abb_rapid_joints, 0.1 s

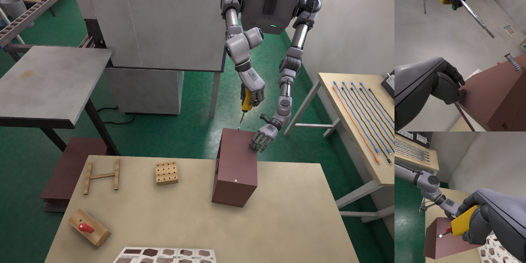R joints 72 -13 56 24 -101 -39, 691 -55 1277, -1 1 -100, 48 88 0, 29, tips -12 22 119, 22 60 123, 5 72 125, -14 81 122, -32 66 109. L joints 51 -10 39 72 -26 -80, 802 5 1076, 62 -41 -67, -56 37 -74, 9, tips 16 -39 123, 22 -62 125, 5 -62 125, -12 -63 122, -32 -64 110. Torso joints 587. Base. Camera 1360 -183 1855, -60 -9 -79, -18 98 3
T_ROB_R: MoveAbsJ [71.5,-12.6,55.6,24.5,-101.5,-39.5], vmax, fine, tool0;
T_ROB_R: g_MoveTo 28.9;
T_ROB_R: Set_thumb [-11.6,21.7,118.6];
T_ROB_R: Set_index [21.6,59.6,122.6];
T_ROB_R: Set_middle [5.0,71.7,125.0];
T_ROB_R: Set_ring [-13.8,80.7,121.9];
T_ROB_R: Set_little [-32.0,65.9,109.0];
T_ROB_L: MoveAbsJ [51.0,-9.6,38.8,72.4,-26.4,-79.6], vmax, fine, tool0;
T_ROB_L: g_MoveTo 8.7;
T_ROB_L: Set_thumb [16.2,-38.6,122.8];
T_ROB_L: Set_index [21.8,-62.4,125.3];
T_ROB_L: Set_middle [5.0,-62.3,125.5];
T_ROB_L: Set_ring [-12.2,-63.0,121.5];
T_ROB_L: Set_little [-31.5,-63.7,109.7];
Set_torso [587.5];
Set_base [0.0,0.0,0.0];

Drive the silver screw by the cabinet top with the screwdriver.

T_ROB_R: MoveAbsJ [70.0,-12.7,56.3,24.1,-100.8,-40.0], vmax, fine, tool0;
T_ROB_R: g_MoveTo 14.2;
T_ROB_R: Set_thumb [11.6,75.9,95.4];
T_ROB_R: Set_index [19.7,37.0,110.8];
T_ROB_R: Set_middle [5.0,53.1,117.8];
T_ROB_R: Set_ring [-11.8,71.8,120.8];
T_ROB_R: Set_little [-31.6,65.8,108.9];
T_ROB_L: MoveAbsJ [50.2,-9.6,38.9,72.6,-26.4,-80.2], vmax, fine, tool0;
T_ROB_L: g_MoveTo 32.9;
T_ROB_L: Set_thumb [13.1,-14.2,125.8];
T_ROB_L: Set_index [21.4,-62.3,126.0];
T_ROB_L: Set_middle [5.0,-62.4,125.5];
T_ROB_L: Set_ring [-12.6,-63.1,121.6];
T_ROB_L: Set_little [-31.2,-63.7,109.7];
